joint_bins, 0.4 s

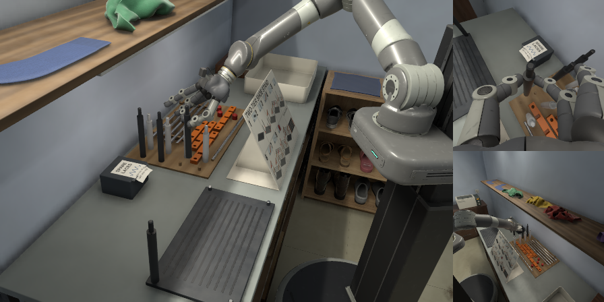R joints 87 61 59 108 -6 22 2, 629 -256 216, 67 36 -65, 49 -87 3, 17, tips 0 -21 175, 30 97 176, 0 19 177, -30 97 176. Torso joints 853. Base. Camera 676 863 820, -13 -83 -54, -99 12 5

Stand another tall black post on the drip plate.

121 129 134 123 105 181 93 4 128 128 128 128 128 128 128 128 128 128 128 128 128 128 128 128
